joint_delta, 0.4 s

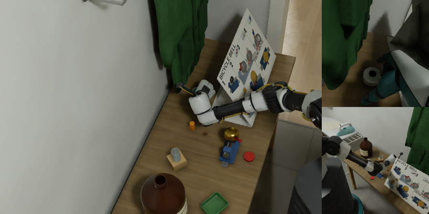R joints -5 50 59 3 -79 150, 197 -778 38, 11 -48 -87, -85 -51 17, 67, tips 15 -9 124, 15 102 125, 6 44 74, -10 40 66, -22 39 60. Torso joints 332. Base. Camera 734 479 1727, -17 -59 -79, -92 39 -9

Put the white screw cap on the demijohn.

R480518500565548513499t500500500i500499500m500500500r500500500l500500500 B500500500
